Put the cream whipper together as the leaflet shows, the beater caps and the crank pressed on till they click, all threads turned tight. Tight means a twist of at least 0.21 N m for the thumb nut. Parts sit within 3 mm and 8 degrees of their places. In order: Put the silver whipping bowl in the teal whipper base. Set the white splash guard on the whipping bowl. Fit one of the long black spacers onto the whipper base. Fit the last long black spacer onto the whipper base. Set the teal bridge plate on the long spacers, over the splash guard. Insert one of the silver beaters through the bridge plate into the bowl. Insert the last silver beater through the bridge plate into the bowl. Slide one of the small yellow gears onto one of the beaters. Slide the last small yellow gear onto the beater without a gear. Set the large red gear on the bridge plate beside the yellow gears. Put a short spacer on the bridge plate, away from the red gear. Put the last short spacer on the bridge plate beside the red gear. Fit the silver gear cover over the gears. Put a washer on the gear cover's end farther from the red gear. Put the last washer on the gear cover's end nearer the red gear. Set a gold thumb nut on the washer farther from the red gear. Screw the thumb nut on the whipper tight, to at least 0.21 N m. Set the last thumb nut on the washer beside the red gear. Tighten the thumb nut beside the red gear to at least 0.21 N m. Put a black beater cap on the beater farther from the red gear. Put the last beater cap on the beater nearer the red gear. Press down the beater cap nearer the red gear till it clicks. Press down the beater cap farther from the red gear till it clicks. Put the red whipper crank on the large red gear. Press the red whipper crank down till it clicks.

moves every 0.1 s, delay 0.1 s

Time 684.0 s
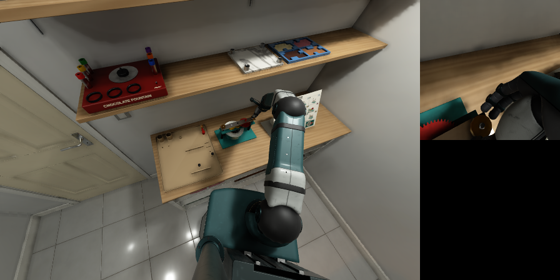C559 R579700418468594489558529576036t515521624i524572626m507572626e565591329 E510558

R497502501500484493500
R497500500500484493500
R497499500501484493500
R498498500501484493500m500500499
R497498501500484493500
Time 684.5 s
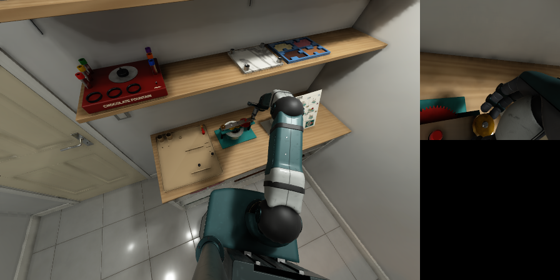C559 R578700418484597482536522590036t515521624i524572626m506573626e563592330 E510558

R497499500500484493500
R497500500500484493500
R497499500500484493500
R496499500500484492500
R497499500500484492500
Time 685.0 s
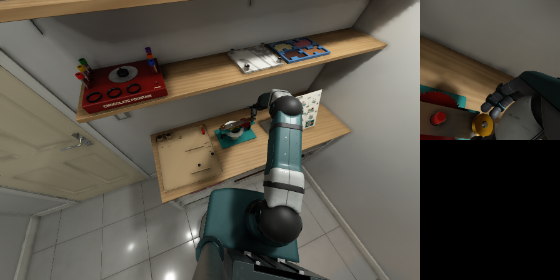C559 R578700418503598480511519598037t515521624i524572626m507573625e562591330 E510558

R498499500500484492500
R498499499500484492500
R497499499500484492500
R498500499500489494500
hold
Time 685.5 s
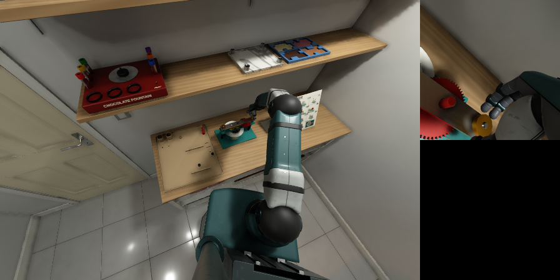C559 R577699418523596484484519597036t515521624i524572626m507573625e561589330 E510558

hold
R500500500500500500500
R500501500
R501501500
R501501500
hold
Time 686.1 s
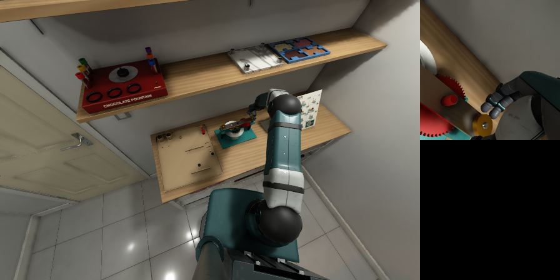C559 R577700418524596485482519596036t515521624i524572626m507573625e561589330 E510558

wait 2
Rt500505500i500494500m500496501
hold
Rt500505500i500493500m500495500
Rt500505500i500493500m500494500
Rt499500500i500498500m500494500
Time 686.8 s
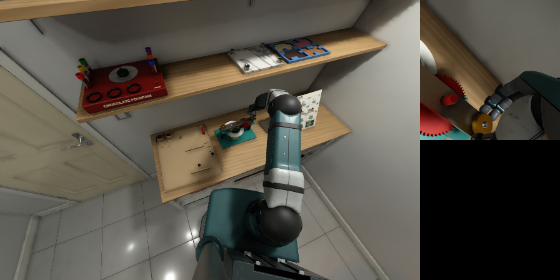C559 R577700418524596485483519597028t515525624i524567626m507569626e560589330 E510558

Rt500499500i499499499m500494500
Rt500502499i499495498m500499499
Rt501510498i499491498m500497498
Rt501517496i499489498m499494497
Rt501521495i498487497m499491497
hold
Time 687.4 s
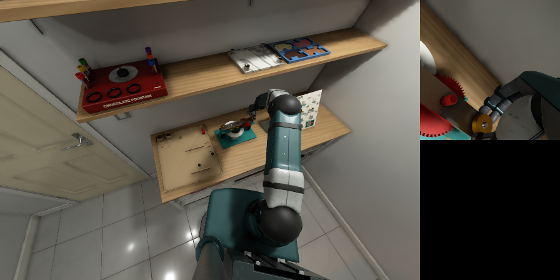C559 R577700418524596485483519597022t515527624i525565626m506563625e560589330 E510558

hold
Rt502519494m500493497
Ri498487496
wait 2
R500501501497500500500t503529489i497482493m500488494
R500502501494500501500t505539483i496476491m499483492
R500503501493500501500t505540482m499483492
R500504501493500501500t505541481i495477491
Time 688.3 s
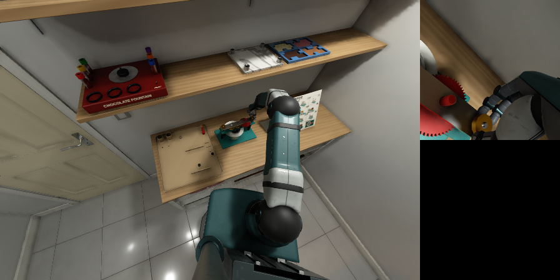C559 R577700418523595480483524596020t515527624i526563626m505561624e561591330 E510558

hold
Rt506537483m501487494
R500506498t506533484i493477491m500484492
R500506498499499500500
hold
Rt507534483m501484491
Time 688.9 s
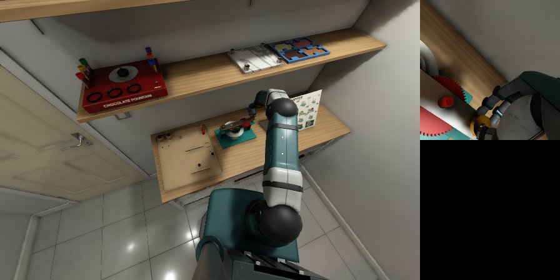C559 R577699419522595476483528594011t513535623i526562626m504559624e561595331 E510558

R502506498499501500500
R502506498500506502500
R503506498500511504500
R503505499500513505500
R504506499501514505500
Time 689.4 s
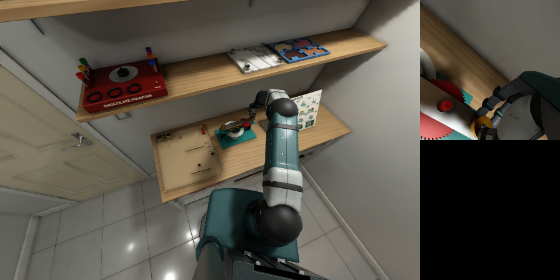C559 R577699419517595474490527596010t510535622i526561626m503559624e561595331 E510558

R504505498501515506500
R504506498501514505500
R503506498501509504500t512533483m503483491
R502506498500504502500
hold
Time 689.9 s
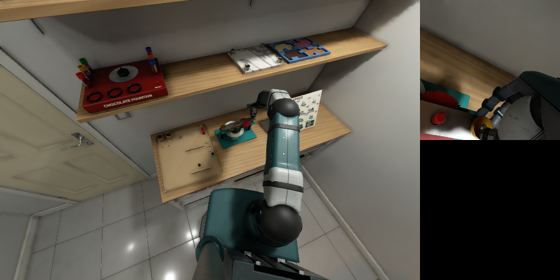C559 R578699419503597474509526596009t508535622i526559626m505559624e563594331 E510558

hold
R499506497501506502500t511534482
R499506497501512505500
R500506497501515506500
R500506497501515506500t513534482m494481490
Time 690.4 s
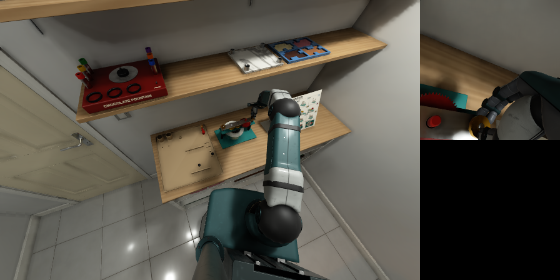C559 R578699419497597474517526595009t510535622i526559626m511560624e563595331 E510558

R500506497501515506500
R500506497501514505500t516534483i495481492
R499506497501510504500
Rt519534482i494483492m494480489
hold
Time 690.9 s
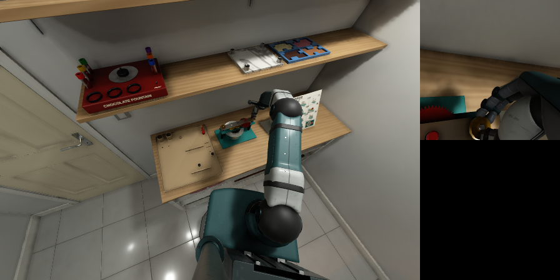C559 R579699419483596478536526589008t507536622i527557625m511560624e564594330 E510558

hold
R499507497500506502500t521535481i496482492
R499507497501510504500
R499507497501512505500
R499507497501513505500t521535481
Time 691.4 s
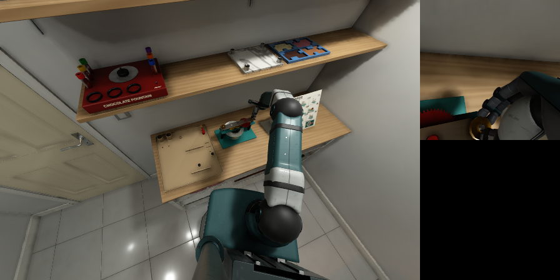C559 R579699419479596481542527587009t507535622i525559625m509560624e564593330 E510558

R499507497501513505500t512533484i495480491m496483492
R499507497501513505500
R499507497501513505500
R498507498501512505500
hold
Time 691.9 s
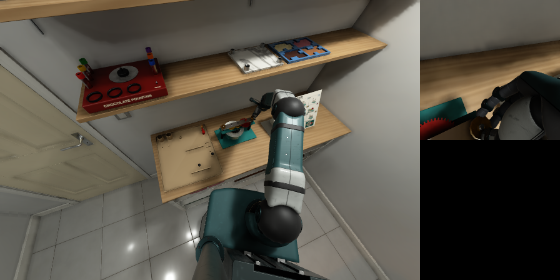C559 R579699419468594488557529577006t505537621i526558625m503557623e565592330 E510558

R498507499
Rt515531485i493479490
hold
R500501501500500500500t514531485i492482492
hold
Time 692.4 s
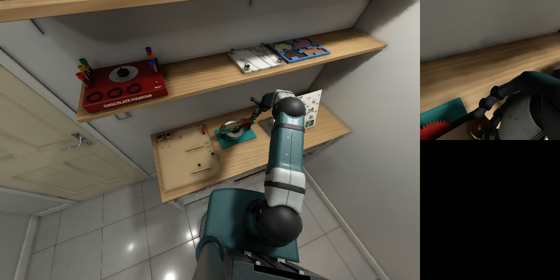C559 R579699419465593490561531573004t506538621i531556625m503556623e565592330 E510558

hold
Ri495479491
R500501500
R500500500500500500500
hold
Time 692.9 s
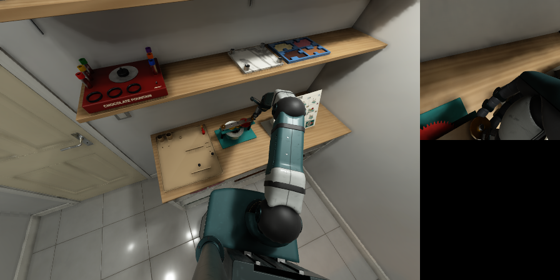C559 R579699419466593489560531574005t505537621i526559626m503556623e565592330 E510558

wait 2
Rt510524491i495485494m502490494
Rt504509497i498495498m501497498
Rt500499500i500501500m500501500
Rt499496500i500502500m499503500
Rt500494500i500504500m499504500
Rt505484502i501514499m500516501
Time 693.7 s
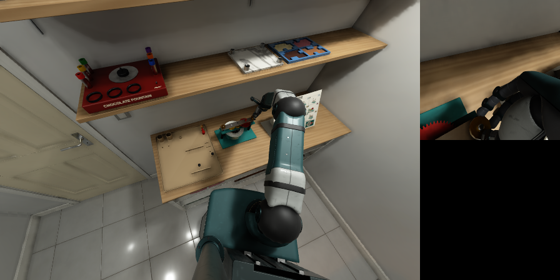C559 R579699418466593489560531574009t505536621i526561626m503558624e565592329 E510558

R500501500t509482503i498512499m502515501
Rt511484503i498508500m503509501
Rt506496501i498501500
Rt502502500i499499500
hold
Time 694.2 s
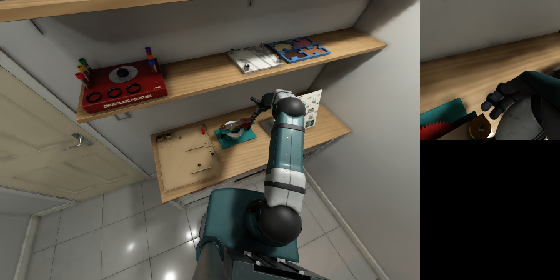C559 R579699418466593489560531574041t515517624i525573626m506573625e565592329 E510558

hold
R498503499501495498500t500501500
R496505499501488495500
R496504500501484494500
R497501501501484493500
R498499500500484493500
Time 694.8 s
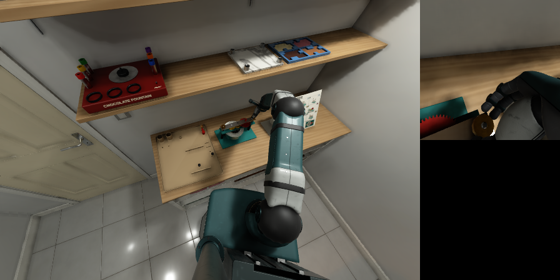C559 R578700418473595486551527582037t515521624i524573625m506572625e564592330 E510558

R498498500500484493500
R498499500500484493500
R498499500500484493500
R498499500500484493500
R497499500500484493500m501500500
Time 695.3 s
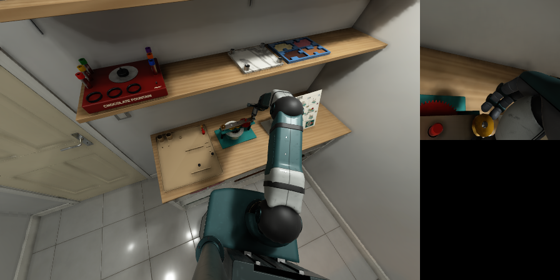C559 R578700418491598481527521594037t515521624i524573625m506572625e563591330 E510558

R497499500500484492500
R496499500500484492500
R497499500500484492500
R498499500500484492500
R498499499501484492500
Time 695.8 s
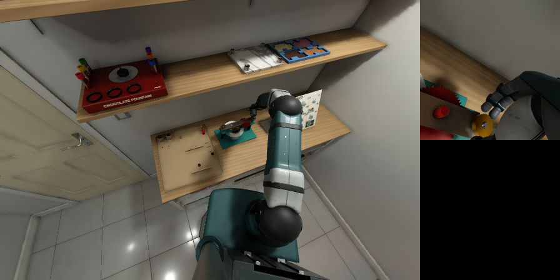C559 R578699418511598481500519598037t515521624i524573625m507573625e562590330 E510558

R498499499501485493500
R498500499500491496500
hold
R500500500500500500500
hold
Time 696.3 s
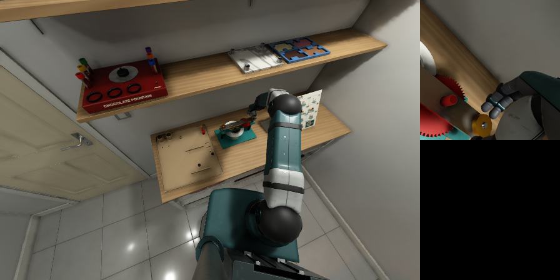C559 R577699418524596485483519597037t515521624i524573625m507573625e560589330 E510558

hold
R501501500
R501502500
R501502500
hold
hold
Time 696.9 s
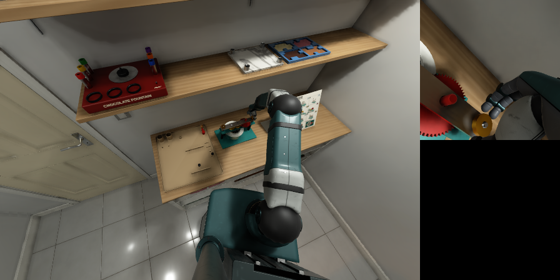C559 R577700418524596485483519597037t515521624i524573625m507573625e561589330 E510558

Rt500504500i500495500m500495500
hold
Ri500495500m500495500
Rt500503500i500495500m500495500
Rt500503500i500495500m500495500
Ri500499500m500495500
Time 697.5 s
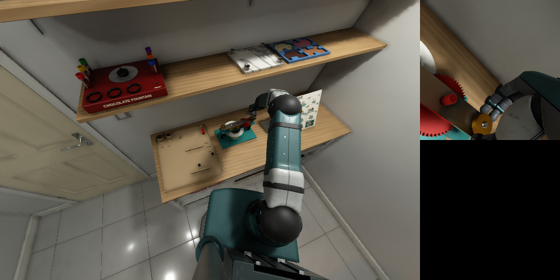C559 R578700418524596485483519597027t516525624i524567626m507567625e561590330 E510558

Rt500502500i499498499m500499499
Rt500509498i499495498m499496498
Rt501512497i499493498m499495497
hold
Rt501512497i499493498m500494498
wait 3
R500501500497500500500t501519495i498489498m500491497
R500501501494500501500t502526491i498486496m499487495
R501502501493500501500t502527491i498485496
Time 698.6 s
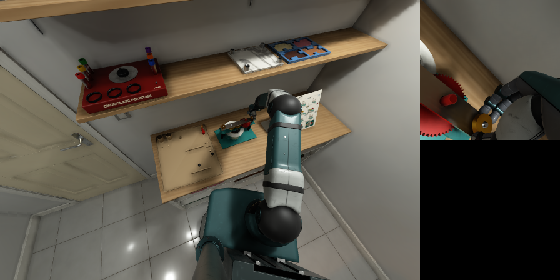C559 R578700418524596484483520596023t516527624i524565625m506564625e561590330 E510558

R501503501493500501500t503531488i498484494m499486494
R501504500495500501500t503535485i497483494m500485493
Rt504539482i497481492m500484492
Rt504537483i497481493
Rt505530487i497480493m499482492
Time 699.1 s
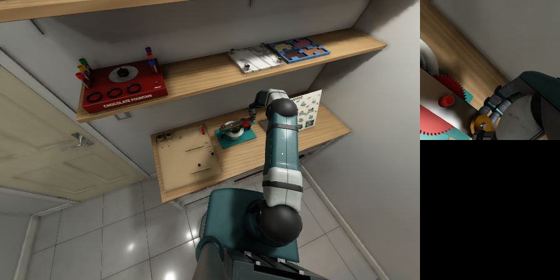C559 R578699419522594475482529594013t515534622i524563625m506561624e561595331 E510558

Rt505531486
Rt504532485i495479492m498482491
R500506497500500500500
R500506497500505502500
R502505498501511504500
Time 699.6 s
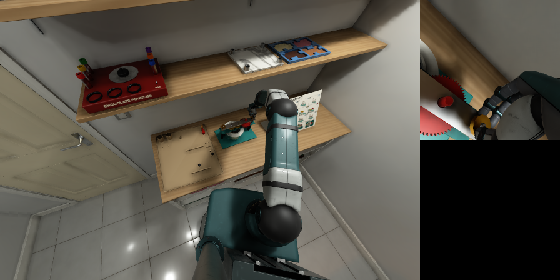C559 R578699419522594475483529594012t514534622i523563626m504559624e561595331 E510558

R503505499501515505500t507533484
R504505499501515506500
R504505498501515506500
R504505498501514505500
R503505498501509504500
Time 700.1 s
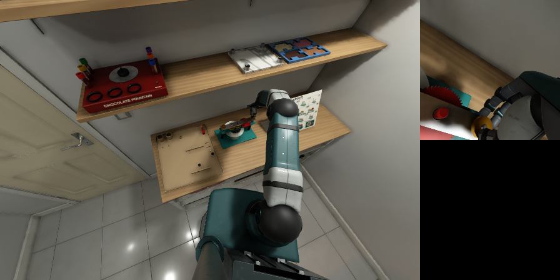C559 R578699419507596473503526596011t509534622i523562625m503559624e562595331 E510558

Rt512532484i498479491m502485493
hold
R501506498500501500500
R501506498500502501500
R501506498500507503500
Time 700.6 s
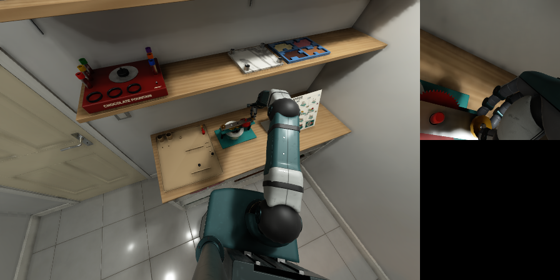C559 R578699419502596474510526596010t510535622i526561625m504558624e563595331 E510558

R502506498501512504500t512532484
R502506498501514505500
R501506498501515506500
R501506498501515506500t514532484i494479491
R501506497501514505500
